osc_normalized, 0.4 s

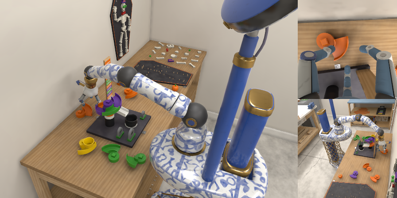R 721 -171 76, 21 -14 -97, -55 -83 0, 70, tips 0 -43 146, 37 21 146, -37 22 146. Base. Camera -30 819 999, 28 -75 -59, -93 -38 5

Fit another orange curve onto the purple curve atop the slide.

[-0.007, -0.002, -0.066, -0.014, -0.003, 0.000, 0.19, 0.000, 0.026, 0.000, -0.024, -0.011, 0.000, 0.024, -0.014, 0.000, 0.000, 0.000, 0.000]
